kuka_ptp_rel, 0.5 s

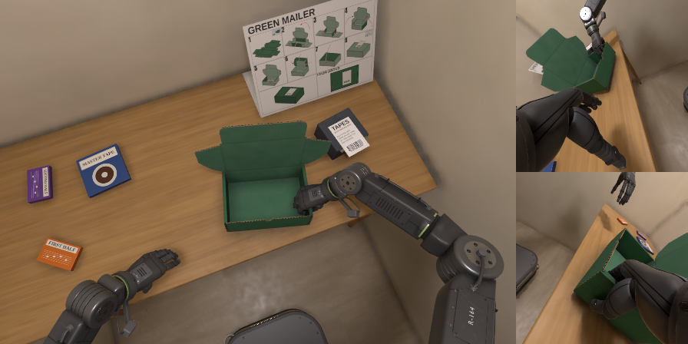R joints 58 54 -73 83 108 -59 -59, 509 -234 848, -9 2 -100, 25 97 0, 11, tips 14 27 104, 18 50 105, 3 50 105, -10 50 102, -23 50 92. L joints 61 63 -69 112 89 -56 -22, 470 188 939, -1 1 -100, -42 91 2, 81, tips 12 10 103, 17 -89 104, 3 -90 105, -11 -90 102, -23 -85 87. Torso joints 735. Base. Camera 354 -27 1788, 32 -11 -94, -35 -94 0

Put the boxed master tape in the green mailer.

R: PTP_REL {A1 3.10, A2 3.53, A3 2.48, A4 7.04, A5 -1.89, A6 -1.77, A7 5.03}
R: GRIP(50.6)
R: SET_thumb({thumb_x -1.3, thumb_y -15.8, thumb_z -0.2})
R: SET_index({index_x 0.0, index_y 17.1, index_z 0.0})
R: SET_middle({middle_x -0.1, middle_y 17.5, middle_z 0.1})
R: SET_ring({ring_x 0.0, ring_y 16.8, ring_z 0.0})
R: SET_little({little_x -0.1, little_y 18.8, little_z 0.5})
L: PTP_REL {A1 0.02, A2 -0.12, A3 -0.01, A4 -0.16, A5 0.02, A6 -0.05, A7 -0.05}
